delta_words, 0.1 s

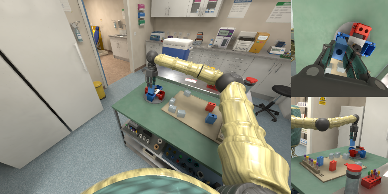R 48 452 709, 0 100 0, 57 0 82, 32. Base. Head -12 40. Camera 639, 0 64 77, 100 0 0

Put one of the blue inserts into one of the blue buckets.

R left 1 down 5 away 1 tipnear 1 tipright 1 close 16 B500500500 E500500
